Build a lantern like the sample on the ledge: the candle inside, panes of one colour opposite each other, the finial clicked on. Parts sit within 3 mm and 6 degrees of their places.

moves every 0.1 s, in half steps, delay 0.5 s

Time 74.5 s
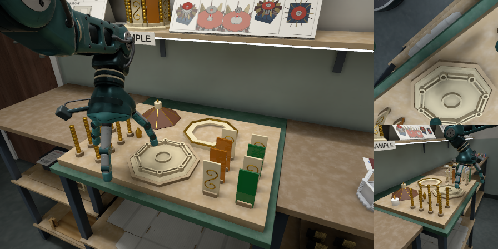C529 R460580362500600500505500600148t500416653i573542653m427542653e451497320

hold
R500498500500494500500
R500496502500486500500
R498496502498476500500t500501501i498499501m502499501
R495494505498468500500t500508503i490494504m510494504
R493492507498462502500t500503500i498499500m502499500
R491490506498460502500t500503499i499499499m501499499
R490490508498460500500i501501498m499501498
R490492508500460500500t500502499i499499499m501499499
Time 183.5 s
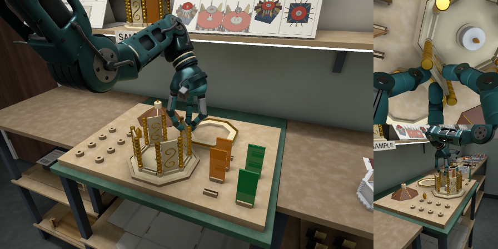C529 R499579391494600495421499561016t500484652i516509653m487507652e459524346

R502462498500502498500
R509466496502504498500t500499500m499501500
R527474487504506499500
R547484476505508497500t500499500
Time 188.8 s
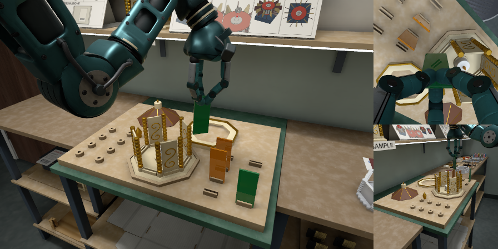C529 R507552374494600498402495517002t500493652i507504652m489506653e460529334

R443538522506462501500
R443544522506462499500
R441550524504464499500
R441556526504464499500
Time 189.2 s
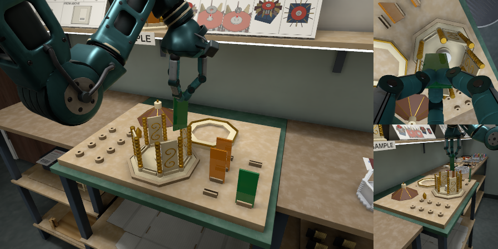C529 R495552378493600499401493491002t500493652i507504652m489506653e455531331

R440560528506466499500
R447556523506470499500
R458546517504478499500
R476530512504486499500
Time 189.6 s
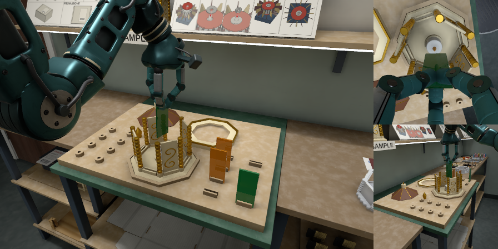C529 R484560383493600500407494464002t500493652i507504652m489506653e448533325

R489514504
hold
R502500500500500500500
R502500500
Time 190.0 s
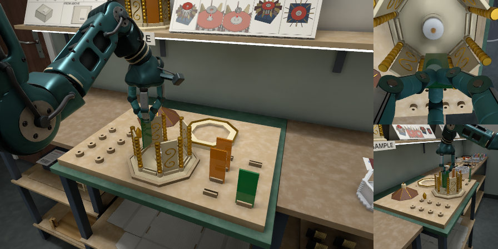C529 R472572388494600501418496443002t500493652i507504652m489506653e443534318

hold
R495498503500500498500
R487500506499502494500
R482502507497502493500
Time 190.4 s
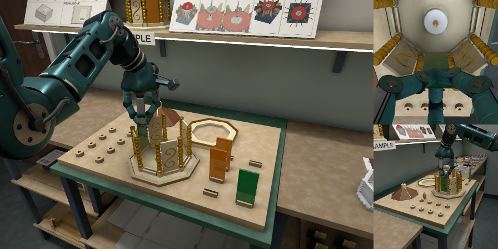C529 R470575389495600503420497440002t500493652i507504652m489506653e442534316

R487504506
R493504505t500506497m511495495
hold
hold
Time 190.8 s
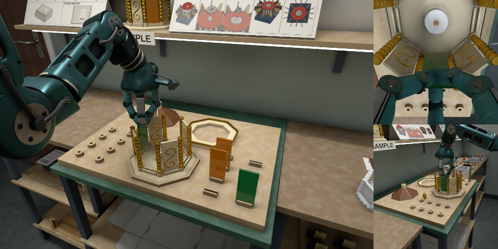C529 R469575390496600502420498440002t500493652i507504652m489506653e442534316

hold
R500506500
R500514500
R500516500
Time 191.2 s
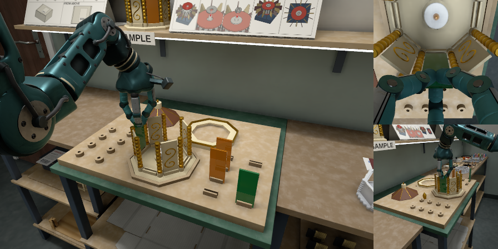C529 R467575391498600501420499441002t500493652i507504652m489506653e442534317

R500514500
hold
hold
Ri493496496m511495494
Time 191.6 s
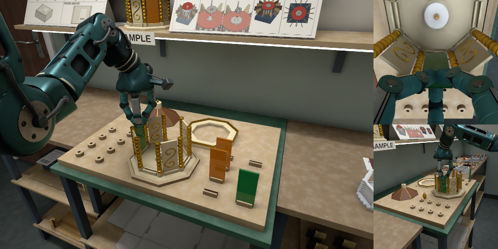C529 R467576391498600501420499441002t500493652i507504652m489506653e442534317

hold
Rt500505498i495497497m508496496
Rt500502499i498499499m503499499
Rt500499500i501500500m499500500
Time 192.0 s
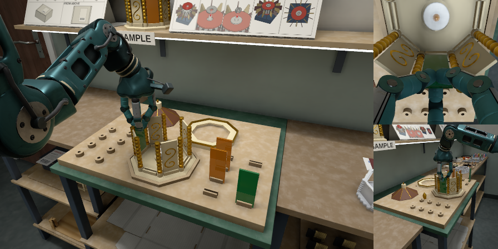C529 R467578391498600501420499441002t500493652i507504652m489506653e442534316

Rt500499500i501501500m499501500
R500502500t500498500i502501500m499501500
Rt500497500i502501500m498501500
Rt500493500i506503500m496503500
Rt500493500m496502499
Rm498501499
Rm501499500
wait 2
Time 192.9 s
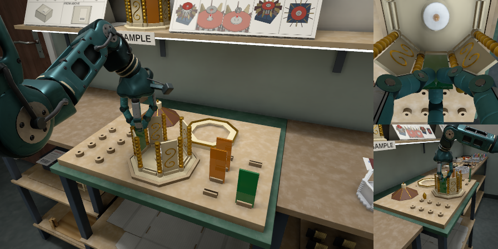C529 R467579391498600501420499441007t500490653i509505653m487508653e442534316

hold
hold
hold
hold
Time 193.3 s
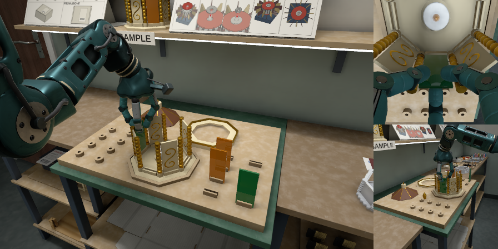C529 R467579391498600501420499441018t500483653i514508653m484509652e442534316

hold
hold
R500484500
R500468500
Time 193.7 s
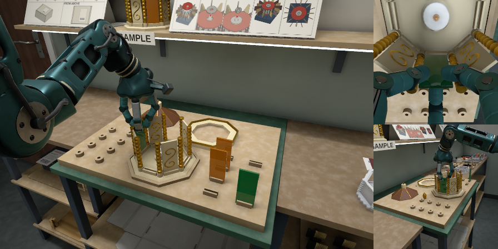C529 R467579391498600501420499441017t500483653i514508653m485508653e442534316

R507460497500504500500
R516464493500508500500i501500500
R538474480498512500500
R563484469498518500500t500499500i501501500m499501500
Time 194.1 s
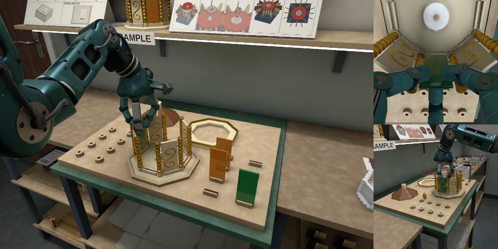C529 R467578391498600501420499441017t500483653i514508653m485508653e442534316

R583492458498522500500
R594498452498526498500t500498500i501501500
R601500449498526498500t500499500
R601504449498528498500t500499500i501501500m499501500
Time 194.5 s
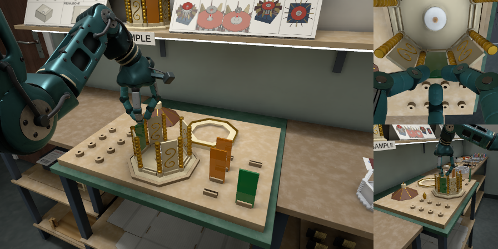C529 R469571390498600501417499444017t500483653i514508653m485508653e442534318

R601506449498528498500
R600510451498526498500
R594516454498524498500
R582522460500522498500
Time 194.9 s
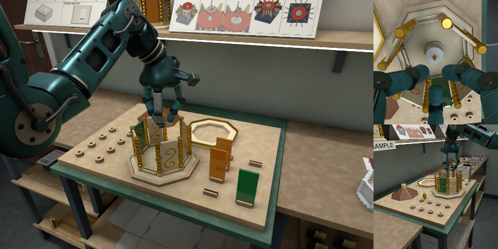C529 R487569381499600501409499458020t500481653i515509653m484509653e444534317

R558528472500518498500
R533534484498512498500
R513536494498506498500
R502536498
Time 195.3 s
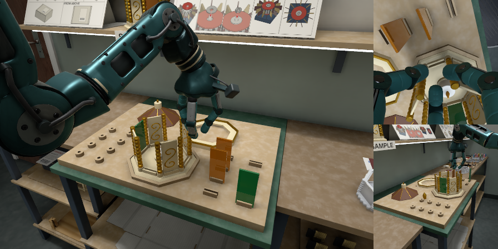C529 R507571370499600500403499476022t500481653i516509653m483510653e448534318

R498524500
hold
hold
hold
